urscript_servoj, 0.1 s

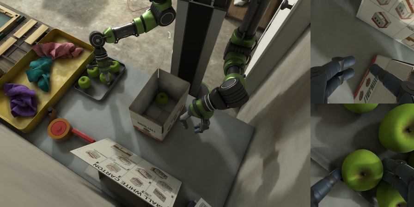R joints 46 -18 108 -143 84 -90, 323 -385 46, 2 -10 -100, -76 -65 5, 62, tips 0 -40 145, 12 40 147, -12 39 147. L joints 0 2 120 43 -93 111, 521 137 251, 29 -8 -95, 21 -97 14, 23, tips 0 21 145, 12 -20 147, -12 -20 147. Torso joints 754. Base. Camera 838 112 1062, -40 -16 -90, -36 93 -1
servoj([0.7988, -0.3117, 1.8893, -2.4928, 1.4711, -1.5738]) # right
rq_move(130) # right
set_thumb([0.000, -0.040, 0.145]) # right
set_index([0.012, 0.040, 0.147]) # right
set_middle([-0.012, 0.039, 0.147]) # right
servoj([0.0078, 0.0354, 2.1012, 0.7558, -1.6171, 1.9411]) # left
rq_move(208) # left
set_thumb([0.000, 0.021, 0.145]) # left
set_index([0.012, -0.020, 0.147]) # left
set_middle([-0.012, -0.020, 0.147]) # left
set_torso([0.754])
set_base([0.000, 0.000, 0.0000])

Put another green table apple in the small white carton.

servoj([0.7989, -0.3122, 1.8903, -2.4926, 1.4712, -1.5740]) # right
rq_move(163) # right
set_thumb([0.000, -0.032, 0.145]) # right
set_index([0.012, 0.034, 0.146]) # right
set_middle([-0.012, 0.034, 0.146]) # right
set_index([0.012, -0.019, 0.146]) # left
